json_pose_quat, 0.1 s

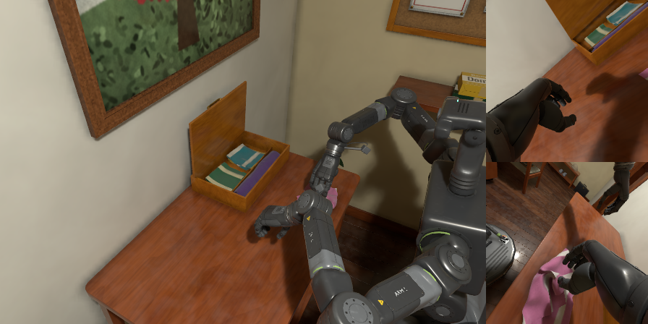R 420 -100 86, 0 0 -100, 6 100 0, 27, tips 15 26 124, 21 68 126, 4 68 126, -12 69 121, -27 70 109. L 493 217 143, 7 -1 -100, -99 9 -7, 27, tips 15 -26 124, 21 -68 125, 4 -68 125, -13 -68 122, -28 -70 109. Camera 237 894 982, 37 -69 -62, -88 -47 0
{"right": {"position": [0.420, -0.100, 0.086], "rotation": [0.000, 0.032, 0.999, 0.001], "gripper": 0.027, "thumb": [0.015, 0.026, 0.124], "index": [0.021, 0.068, 0.126], "middle": [0.004, 0.068, 0.126], "ring": [-0.012, 0.069, 0.121], "little": [-0.027, 0.070, 0.109]}, "left": {"position": [0.493, 0.217, 0.143], "rotation": [0.023, -0.673, 0.739, -0.024], "gripper": 0.027, "thumb": [0.015, -0.026, 0.124], "index": [0.021, -0.068, 0.125], "middle": [0.004, -0.068, 0.125], "ring": [-0.013, -0.068, 0.122], "little": [-0.028, -0.070, 0.109]}}

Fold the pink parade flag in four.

{"right": {"position": [0.426, -0.108, 0.094], "rotation": [0.000, 0.067, 0.998, 0.001], "thumb": [0.015, 0.026, 0.125]}, "left": {"position": [0.495, 0.187, 0.134], "rotation": [0.013, -0.630, 0.776, -0.019], "ring": [-0.013, -0.069, 0.122]}}
